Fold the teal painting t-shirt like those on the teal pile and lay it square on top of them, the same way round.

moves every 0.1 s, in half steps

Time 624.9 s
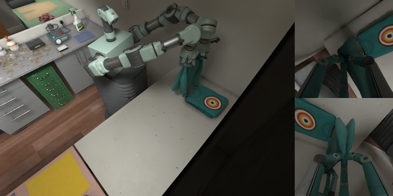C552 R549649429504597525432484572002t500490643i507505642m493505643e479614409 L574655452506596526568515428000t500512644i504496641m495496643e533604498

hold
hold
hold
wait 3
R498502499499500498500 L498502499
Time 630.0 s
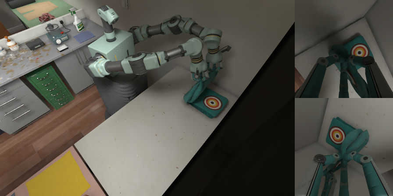C552 R571664410534594496434527570002t500490643i507505642m493505642e482623404 L597665433531595501567479429000t500512644i504496641m495497642e538618490

R511508493498498492500 L513488495496498491500
R512508491498498492500 L513490493495498489500
R513510493497500490500 L514492490495500489500
R511510493497500490500 L514494490495500489500
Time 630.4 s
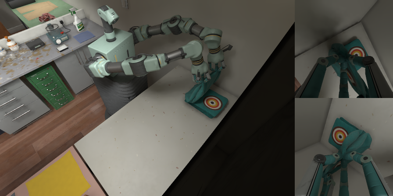C552 R574665409538592495435531569002t500490643i507505642m493504642e482624403 L600664431536593499566473430000t500512644i504496641m495497642e538618489

R511512493497498490500 L516496490495500489500
R510512491496498491500 L514500490495498489500
R510512489496498491500 L513504488495498489500
R508512490496500493500 L512506489496498491500
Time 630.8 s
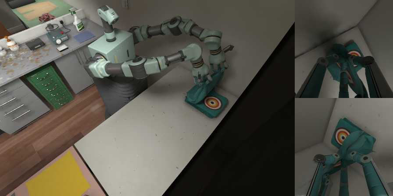C552 R576668407543590494436535568002t500490643i507505642m493504642e482627401 L604665429542591497565467431000t500512644i504497641m495497642e538619489

R508512490496498493500 L510508489496500491500
R506512492496500493500 L510508489496500491500
R506510492496498493500 L508508492496500491500
R505508495 L508506492496498493500
